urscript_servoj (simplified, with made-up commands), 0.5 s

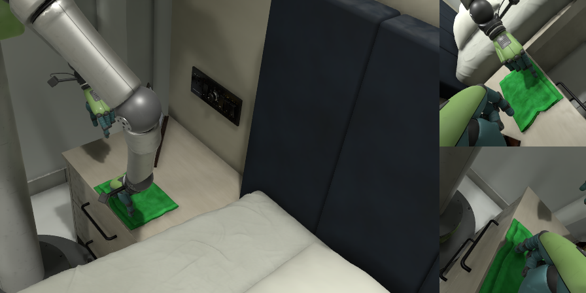R joints 31 41 -108 66 1 15 17, 272 -225 501, 13 0 -99, 2 100 0, 49, tips 16 9 124, 15 102 125, 6 44 74, -10 40 66, -22 39 60. L joints 33 28 -89 87 54 -29 -35, 332 -1 623, 10 0 -100, 3 100 0, 39, tips 15 -9 125, 15 -81 125, 6 -44 75, -10 -40 66, -22 -39 60. Camera -281 -1161 1577, 56 56 -61, 76 -65 9
right: servoj([0.5346, 0.7149, -1.8870, 1.1501, 0.0215, 0.2555, 0.2993])
right: rq_move(125)
right: set_thumb([0.016, 0.009, 0.124])
right: set_index([0.015, 0.102, 0.125])
right: set_middle([0.006, 0.044, 0.074])
right: set_ring([-0.010, 0.040, 0.066])
right: set_little([-0.022, 0.039, 0.060])
left: servoj([0.5774, 0.4968, -1.5583, 1.5172, 0.9485, -0.5022, -0.6049])
left: rq_move(152)
left: set_thumb([0.015, -0.009, 0.125])
left: set_index([0.015, -0.081, 0.125])
left: set_middle([0.006, -0.044, 0.075])
left: set_ring([-0.010, -0.040, 0.066])
left: set_little([-0.022, -0.039, 0.060])

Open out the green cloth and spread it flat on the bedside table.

right: servoj([0.5366, 0.7365, -1.9060, 1.1108, 0.0137, 0.3184, 0.3080])
right: rq_move(165)
right: set_thumb([0.016, 0.022, 0.123])
right: set_index([0.015, 0.089, 0.128])
right: set_middle([0.006, 0.044, 0.071])
right: set_ring([-0.010, 0.040, 0.064])
right: set_little([-0.022, 0.039, 0.058])
left: servoj([0.4294, 0.2176, -1.5648, 1.1867, 0.7895, -0.4013, -0.5678])
left: rq_move(192)
left: set_thumb([0.015, -0.019, 0.124])
left: set_index([0.015, -0.070, 0.124])
left: set_middle([0.006, -0.044, 0.074])
left: set_ring([-0.010, -0.041, 0.066])
left: set_little([-0.021, -0.039, 0.059])
